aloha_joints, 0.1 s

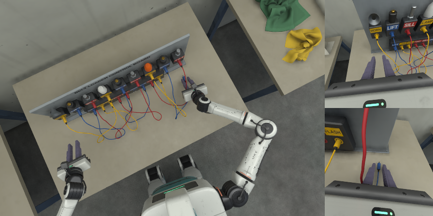R joints 95 51 -113 100 -135 46 72, 646 -269 37, 70 2 -71, 2 -100 -1, 26. L joints 124 85 -100 128 -108 78 52, 488 381 239, 70 9 -70, 13 -99 0, 26. Torso joints 304. Base. Camera 398 -32 1284, 11 -4 -99, -34 -94 0
[2.157, 1.481, -1.747, 2.235, -1.888, 1.356, 0.900, 0.21, 1.663, 0.889, -1.975, 1.738, -2.355, 0.804, 1.255, 0.20, 0.304, 0.000, 0.000, 0.000]

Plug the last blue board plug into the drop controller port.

[2.152, 1.484, -1.752, 2.239, -1.895, 1.350, 0.903, 0.21, 1.638, 0.877, -1.985, 1.681, -2.344, 0.731, 1.203, 0.20, 0.307, 0.000, 0.000, 0.000]
